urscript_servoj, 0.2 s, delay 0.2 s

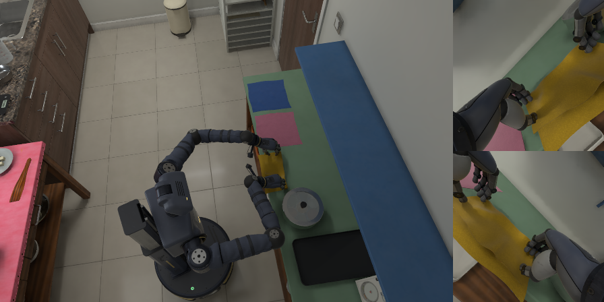R joints 90 14 -99 99 37 -88 96, 590 8 801, 25 -8 -97, 96 -9 25, 27, tips 15 26 124, 21 68 126, 4 68 125, -12 68 122, -28 70 109. L joints 60 44 -54 92 57 -52 10, 669 188 802, 25 -8 -96, -84 49 -26, 26, tips 15 -26 124, 21 -68 126, 4 -68 125, -12 -68 121, -28 -70 109. Torso joints 514. Base. Camera 130 -546 2378, 17 48 -86, 90 -42 -6
servoj([1.5780, 0.2424, -1.7347, 1.7321, 0.6491, -1.5272, 1.6761]) # right
rq_move(184) # right
set_thumb([0.015, 0.026, 0.124]) # right
set_index([0.021, 0.068, 0.126]) # right
set_middle([0.004, 0.068, 0.125]) # right
set_ring([-0.012, 0.068, 0.122]) # right
set_little([-0.028, 0.070, 0.109]) # right
servoj([1.0457, 0.7651, -0.9511, 1.5977, 0.9980, -0.9144, 0.1802]) # left
rq_move(185) # left
set_thumb([0.015, -0.026, 0.124]) # left
set_index([0.021, -0.068, 0.126]) # left
set_middle([0.004, -0.068, 0.125]) # left
set_ring([-0.012, -0.068, 0.121]) # left
set_little([-0.028, -0.070, 0.109]) # left
set_torso([0.514])
set_base([0.000, 0.000, 0.0000])

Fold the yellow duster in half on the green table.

servoj([1.5761, 0.2442, -1.7372, 1.7372, 0.6488, -1.5293, 1.6771]) # right
rq_move(167) # right
set_thumb([0.014, 0.020, 0.124]) # right
set_index([0.021, 0.069, 0.125]) # right
set_little([-0.027, 0.070, 0.110]) # right
servoj([1.0363, 0.7751, -0.9505, 1.6133, 0.9952, -0.9150, 0.1882]) # left
rq_move(170) # left
set_thumb([0.016, -0.021, 0.125]) # left
set_little([-0.027, -0.070, 0.109]) # left
set_base([0.000, 0.000, 0.0002])
